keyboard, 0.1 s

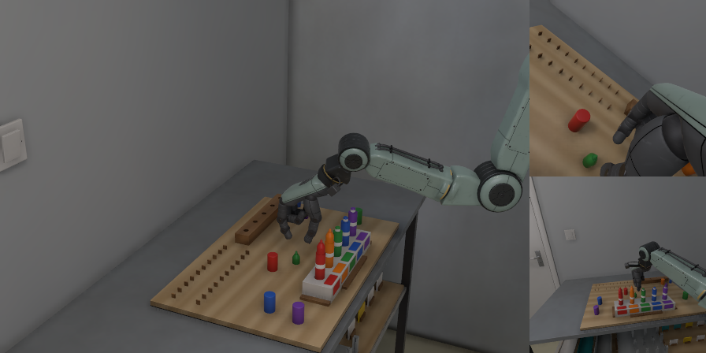R 86 810 1539, 0 100 0, -91 0 42, 17, tips 19 31 148, 20 82 150, 8 52 90, -14 48 79. Base. Camera 899, 0 39 92, 100 0 0

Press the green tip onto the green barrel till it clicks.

> a1 f11 s2
